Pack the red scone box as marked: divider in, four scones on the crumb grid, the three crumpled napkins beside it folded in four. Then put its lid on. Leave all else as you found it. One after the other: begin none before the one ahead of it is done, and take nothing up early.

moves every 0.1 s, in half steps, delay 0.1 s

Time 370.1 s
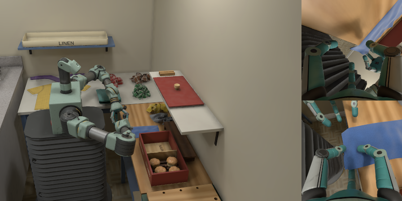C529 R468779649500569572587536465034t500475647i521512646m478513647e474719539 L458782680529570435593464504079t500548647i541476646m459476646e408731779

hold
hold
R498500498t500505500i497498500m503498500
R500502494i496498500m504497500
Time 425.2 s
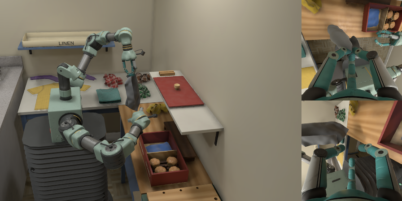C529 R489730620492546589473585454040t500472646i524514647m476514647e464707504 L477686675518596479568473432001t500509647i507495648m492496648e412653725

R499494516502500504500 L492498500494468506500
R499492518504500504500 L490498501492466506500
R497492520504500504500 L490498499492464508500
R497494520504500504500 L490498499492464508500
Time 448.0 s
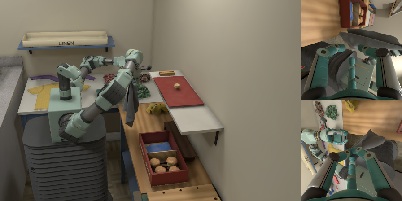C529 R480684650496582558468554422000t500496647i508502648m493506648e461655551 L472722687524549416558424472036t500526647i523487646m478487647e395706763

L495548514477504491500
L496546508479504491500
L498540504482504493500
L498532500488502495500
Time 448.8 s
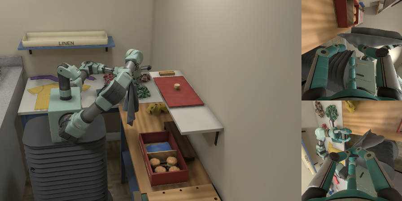C529 R480684650496582558468554422000t500496647i508502648m493506648e461655551 L472735690524531408552416485036t500526647i523487646m478487647e390718766

hold
hold
hold
hold
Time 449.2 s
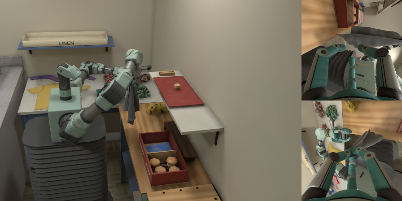C529 R480684650496582558468554422000t500496647i508502648m493506648e461655551 L472735690524531408552416485036t500526647i523487646m478487647e390718766

hold
hold
hold
hold
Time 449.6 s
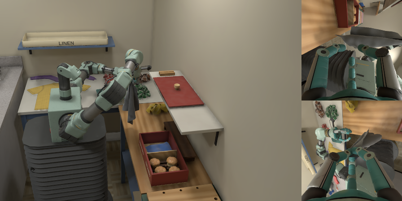C529 R480684650496582558468554422000t500496647i508502648m493506648e461655551 L472735690524531408552416485036t500526647i523487646m478487647e390718766

hold
hold
hold
hold
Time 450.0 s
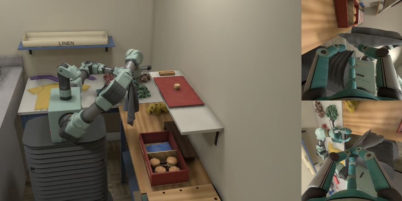C529 R480684650496582558468554422000t500496647i508502648m493506648e461655551 L472735690524531408552416485036t500526647i523487646m478487647e390718766

hold
hold
hold
hold
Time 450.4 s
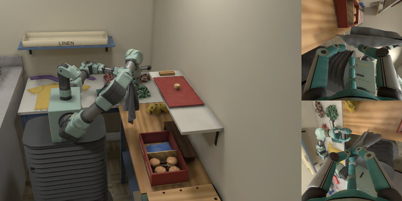C529 R480684650496582558468554422000t500496647i508502648m493506648e461655551 L472735690524531408552416485036t500526647i523487646m478487647e390718766

hold
hold
hold
hold
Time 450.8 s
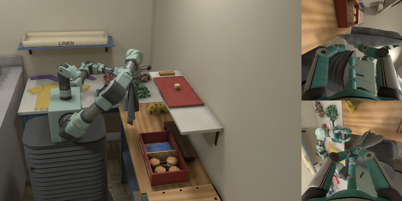C529 R480684650496582558468554422000t500496647i508502648m493506648e461655551 L472735690524531408552416485036t500526647i523487646m478487647e390718766

hold
hold
hold
hold
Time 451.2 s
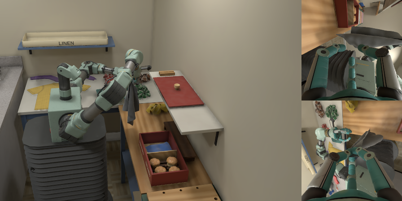C529 R480684650496582558468554422000t500496647i508502648m493506648e461655551 L472735690524531408552416485036t500526647i523487646m478487647e390718766

hold
hold
R498498498494500498500
R498496498488500499500
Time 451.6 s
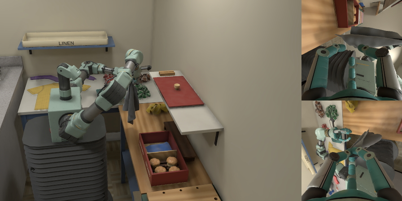C529 R480684650496582558468554422000t500496647i508502648m493506648e461655551 L472735690524531408552416485036t500526647i523487646m478487647e390718766

R496496500480502495500
R496496502474502495500
R496496502468502494500
R498496502464500494500
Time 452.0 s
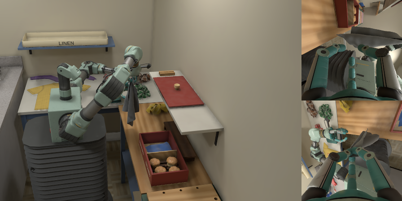C529 R480684650498589545469542415000t500496647i508502648m493506648e458650560 L472735690524531408552416485036t500526647i523487646m478487647e390718766

R498496502461500492500
R496496504461502492500
R496498504461502492500
R496498502461502492500
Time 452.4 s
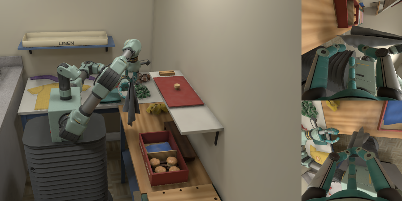C529 R480684651502597523470523408000t500496647i508502648m493506648e452646574 L472735690524531408552416485036t500526647i523487646m478487647e390718766

R496498502459500492500
R496496502459500492500
R496498504459502492500
R496498502461502492500
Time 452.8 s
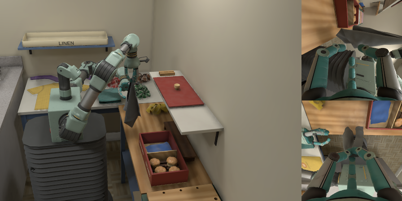C529 R480684651506600500470501405000t500496647i508502648m493506648e446645590 L472735690524531408552416485036t500526647i523487646m478487647e390718766

R496498502463502492500
R496498500468500494500e478520579
R496500500476500495500
R498500500482500497500
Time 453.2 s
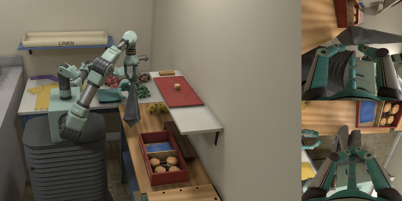C529 R480684651510597480469484406000t500496647i508502648m493506648e441647603 L472734690524531408552416485036t500526647i523487646m478487647e391717766

hold
hold
hold
hold
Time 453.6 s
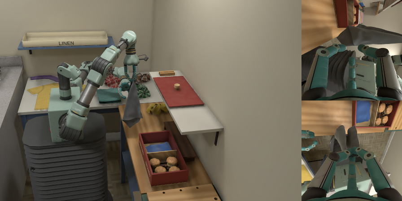C529 R480684652510596476469480407000t500496647i508502648m493506648e440648607 L472735690524531408552416485036t500526647i523487646m478487647e391717766

hold
hold
R496500494
hold
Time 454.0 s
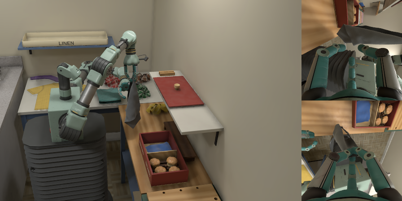C529 R480684652510596476469480407000t500496647i508502648m493506648e440648607 L472735690524531408552416485036t500526647i523487646m478487647e391717766

hold
hold
hold
hold
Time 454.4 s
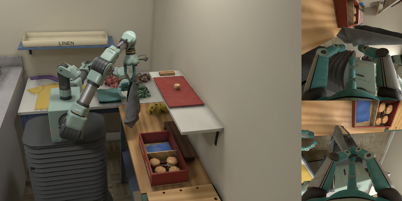C529 R480684651510596476469480407000t500496647i508502648m493506648e440647606 L472735690524531408552416485036t500526647i523487646m478487647e391717766

hold
hold
hold
hold
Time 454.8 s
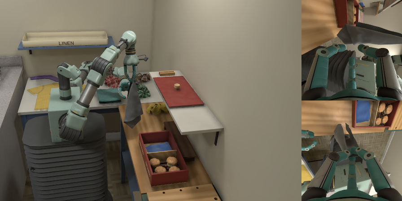C529 R480684651510596476469480407000t500496647i508502648m493506648e440647606 L472735690524531408552416485036t500526647i523487646m478487647e391717766

R498500496500496500500
R496500498500488500500
R494498498500480500500
R492498500500472500500
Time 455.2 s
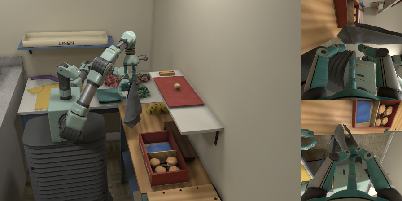C529 R480685651511596476472480406000t500496647i508502648m493506648e440647606 L472735690524531408552416485036t500526647i523487646m478487647e391717766

R492498500500466500500
R492498500502462502500
R492498500502460502500
R492498498502460502500
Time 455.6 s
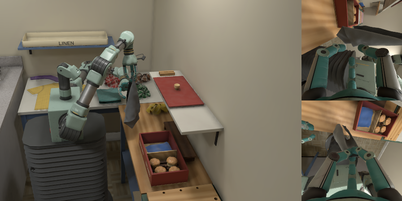C529 R479685652516597480495480402000t500496647i508502648m494506648e440646602 L472735690524531408552416485036t500526647i523487646m478487647e391717766

R492498498500460502500
R490498501500460502500
R492498498502460502500
R492498498502458502500
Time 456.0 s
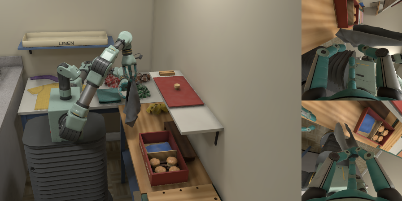C529 R478685653519597483516480403000t500496647i508502648m494506648e441645599 L472735690524531408552416485036t500526647i523487646m478487647e391717766

R492498496502458502500
R492498496500458500500
R492498496502460500500
R494498496502460500500
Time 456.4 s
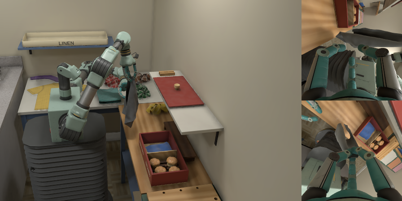C529 R477685653522597490542481411000t500496647i508502648m494506648e442643594 L472735690524531408552416485036t500526647i523487646m478487647e391717766

R494498494502460500500
R494498494502460498500
R494498494502460498500
R494498496502460498500
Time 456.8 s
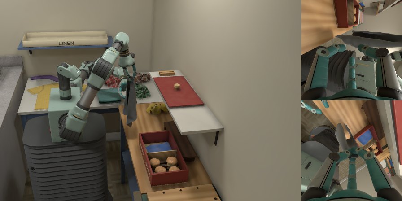C529 R476685653524597496562482423000t500496647i508502648m494506648e444643588 L472735690524531408552416485036t500526647i523487646m478487647e391717766

R494498494502458498500
R494498494502458498500
R492498494502458498500
R494496494502460500500
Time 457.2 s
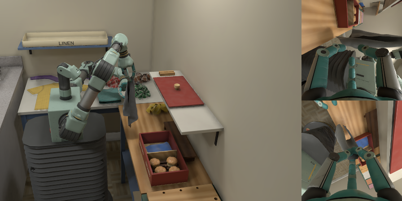C529 R475685653526597503578481441000t500496647i508502648m494506648e446643583 L472735690524531408552416485036t500526647i523487646m478487647e390717766

R492496494502464500500
R494498494502468500500
R494498496502474498500
R496498496502480498500
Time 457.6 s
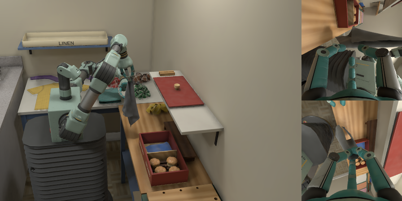C529 R474685653525596509589481458000t500496647i508502648m494506648e449644579 L472735690524531408552416485036t500526647i523487646m478487647e390717766

hold
hold
hold
hold
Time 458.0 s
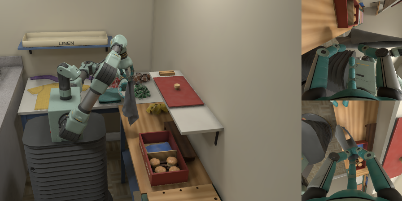C529 R474685653525596511590481462000t500496647i508502648m494506648e449644578 L472735690524531408552416485036t500526647i523487646m478487647e390717766

hold
hold
hold
hold
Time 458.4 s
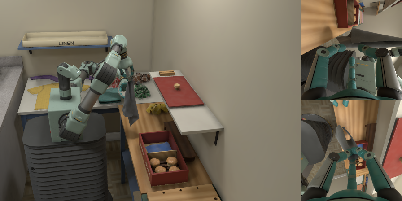C529 R474685653525596511590481462000t500496647i508502648m494506648e449644578 L472735690524531408552416485036t500526647i523487646m478487647e390717766

hold
hold
hold
hold
hold
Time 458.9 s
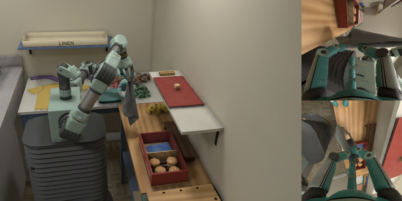C529 R474685653525596511590481462000t500496647i508502648m494506648e449644578 L472735690524531408552416485036t500526647i523487646m478487647e390717766

hold
hold
hold
hold
hold
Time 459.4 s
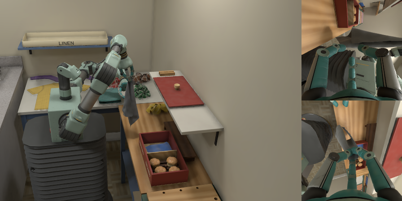C529 R474685653525596511590481462000t500496647i508502648m494506648e449644578 L472735690524531408552416485036t500526647i523487646m478487647e390717766

hold
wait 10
L500496492498502500500
L499494486496502500500
L501494478494504500500
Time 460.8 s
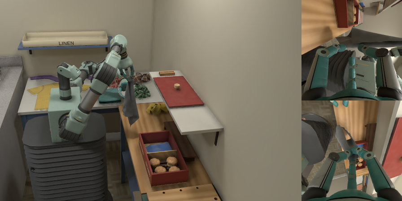C529 R474685653525596511590481462000t500496647i508502648m494506648e449644578 L472734690523531408552416485036t500526647i523487646m478487647e391717766

L503492474492504500500
L504492468488506501500
L506492464486508501500
L508492461486508501500
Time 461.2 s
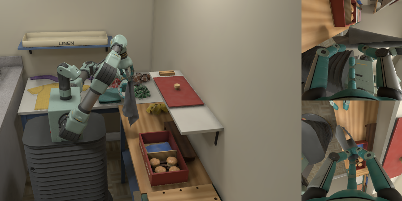C529 R474685653525596511590481462000t500496647i508502648m494506648e449644578 L472733686520525405552415488036t500526647i523487646m478487647e395718765

L510492461488508501500
L510490463490506501500e536500492
L510492463492504500500e534496492
L510490467e530494492
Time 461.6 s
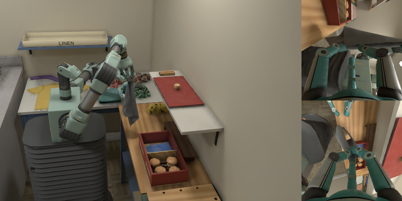C529 R474685653525596511590481462000t500496647i508502648m494506648e449644578 L474732680516519403552415492036t500526647i523487646m478487647e399719764

L508492469
L507492476
L505494482
L503496488
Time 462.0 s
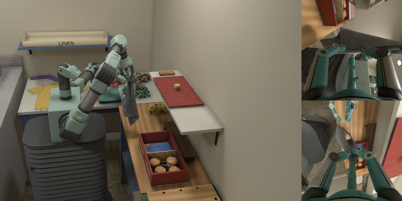C529 R474685653525596511590481462000t500496647i508502648m494506648e449644578 L476731675515517403552415493036t500526647i523487646m478487647e404718763

hold
hold
hold
L498496498500504500500
L500496496500508500500
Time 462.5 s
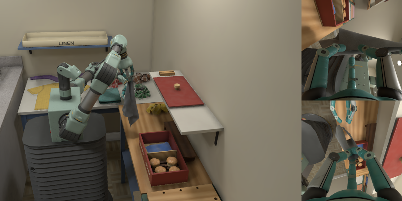C529 R474685653525596511590481462000t500496647i508502648m494506648e449644578 L476731674515517403552415493036t500526647i523487646m478487647e404718763

L502496494500516500500
L503498490500520500500
L507498486500524498500
L509498479500526498500
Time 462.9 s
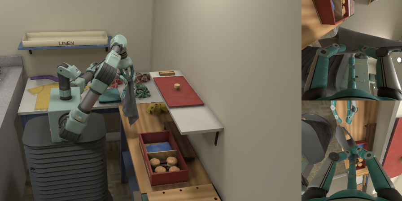C529 R474685653525596511590481462000t500496647i508502648m494506648e449644578 L476731673507517402551415489036t500526647i523487646m478487647e410718761

L511496475500526500500
L511496473500524500500
L511498473502516500500
L511500475
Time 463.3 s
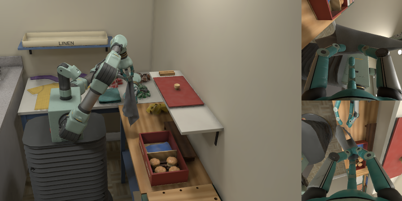C529 R474685653525596511590481462000t500496647i508502648m494506648e449644578 L478731670493517402549415482036t500526647i523487646m478487647e418718758

L511500475
L511500477500500500500
L511502477
L513504479
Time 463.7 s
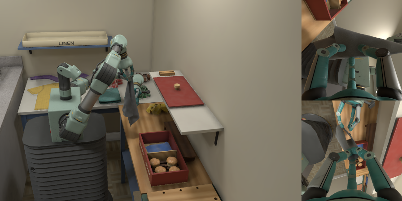C529 R474685653525596511590481462000t500496647i508502648m494506648e449644578 L480732666490518402548415480036t500526647i523487646m478487647e423718755

L513508479
L511510481
L509514485
L507512490
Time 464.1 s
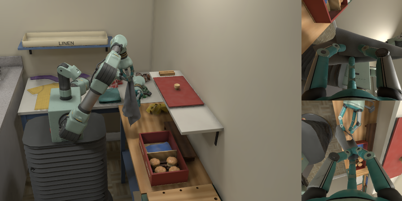C529 R474685653525596511590481462000t500496647i508502648m494506648e449644578 L482733663490517402548415480036t500526647i523487646m478487647e426719753

L504512492
L502508494
hold
hold
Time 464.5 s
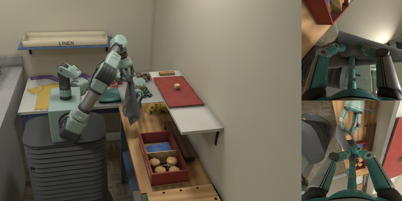C529 R474685653525596511590481462000t500496647i508502648m494506648e449644578 L483736662490517402548415480036t500526647i523487646m478487647e427721753

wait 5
L496498500
L494498504
L490496509
L489496513
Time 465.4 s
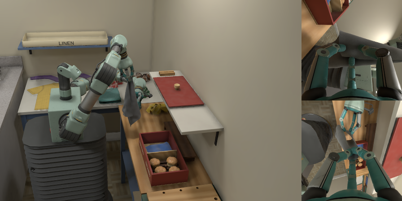C529 R474685653525596511590481462000t500496647i508502648m494506648e449644578 L483736662490517402548415480036t500526647i523487646m478487647e427721753

L487496515e488496507
L485496517e488496507
L485496519e484496509
L483496519e482496509
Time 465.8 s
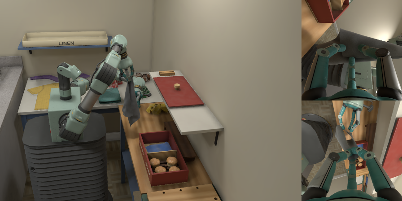C529 R474684653525596511590481462000t500496647i508502648m494506648e449644578 L481736665490517402548415480036t500526647i523487646m478487647e425720754

L483496519
L483496517
L482496507
L482496499
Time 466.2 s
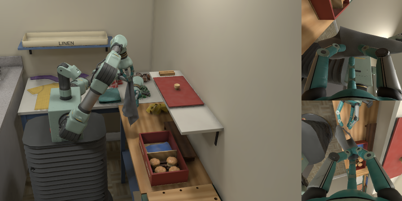C529 R474685653525596511590481462000t500496647i508502648m494506648e449644578 L479736669490517402548415480036t500526647i523487646m478487647e421720756

L484496493
L489498491
L494498492
hold
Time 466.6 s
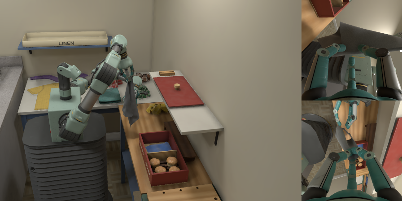C529 R474685653525596511590481462000t500496647i508502648m494506648e449644578 L476735669490517402548415480036t500526647i523487646m478487647e419720757

hold
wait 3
L498492498
L498488498
L498480498
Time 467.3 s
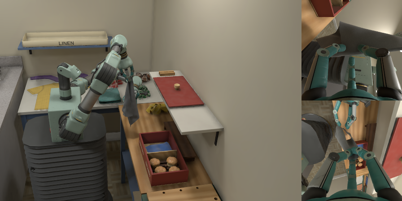C529 R474685653525596511590481462000t500496647i508502648m494506648e449644578 L476735668490517402548415480036t500526647i523487646m478487647e419719757

L498476496
L498472496
L498470494
L498468494
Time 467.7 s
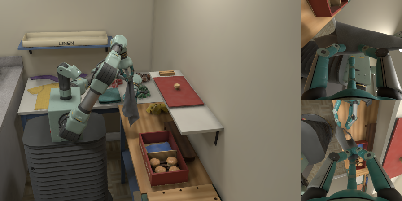C529 R474685653525596511590481462000t500496647i508502648m494506648e449644578 L476732668490517402548415480036t500526647i523487646m478487647e419718757

L500466492
L502466492
L501468490
L503472484
